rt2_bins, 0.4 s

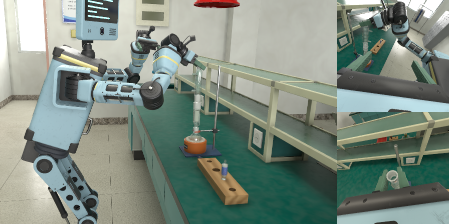R 642 -139 450, 82 16 -55, 19 -98 -2, 25. L 416 76 515, 12 -92 -38, -97 -19 15, 110. Base. Camera 173 -1636 592, 20 95 -24, 98 -19 3

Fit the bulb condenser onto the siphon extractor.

0 129 128 122 128 128 128 217 128 128 128 128 128 128 0 128 128 128
